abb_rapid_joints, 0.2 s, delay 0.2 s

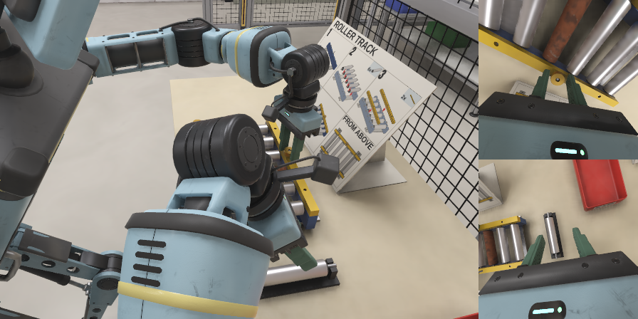R joints 115 44 -56 119 -112 102 58, 549 -203 176, 53 6 -85, 10 -99 0, 55. L joints 127 19 -84 70 -89 98 -106, 617 114 82, -1 0 -100, -38 92 1, 34. Torso joints 296. Base. Camera 425 -473 564, 10 76 -65, 99 -10 4
T_ROB_R: MoveAbsJ [115.1,44.4,-55.7,118.6,-112.4,102.5,57.8], vmax, fine, tool0;
T_ROB_R: g_MoveTo 55.0;
T_ROB_L: MoveAbsJ [126.9,19.0,-83.7,70.1,-89.4,98.2,-106.0], vmax, fine, tool0;
T_ROB_L: g_MoveTo 33.7;
Set_torso [295.6];
Set_base [0.0,0.0,0.0];

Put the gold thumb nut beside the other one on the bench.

T_ROB_R: MoveAbsJ [115.1,44.3,-55.7,118.6,-112.4,102.5,57.8], vmax, fine, tool0;
T_ROB_L: MoveAbsJ [127.4,19.1,-84.5,70.4,-89.0,97.6,-148.9], vmax, fine, tool0;
